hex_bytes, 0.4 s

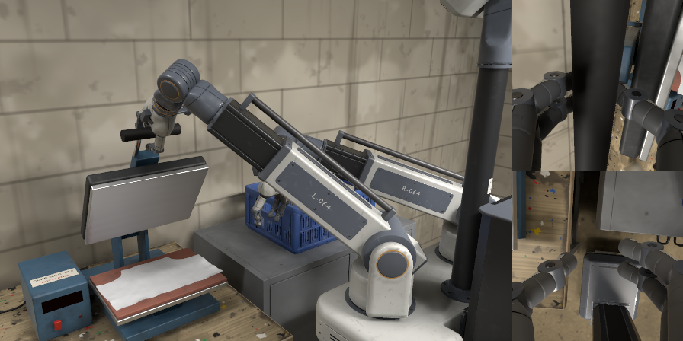R 27 479 1151, -16 96 23, 72 -5 69, 37, tips 0 -28 146, 12 27 147, -12 26 147. L -262 226 1040, -45 61 65, 36 79 -50, 19, tips 0 19 145, 12 -17 146, -12 -17 146. Camera 1595, 0 28 96, 100 1 0

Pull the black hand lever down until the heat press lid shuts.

800800800800800800B59800800800800800800800800800800800800800800800F268007C3800800848801800852801
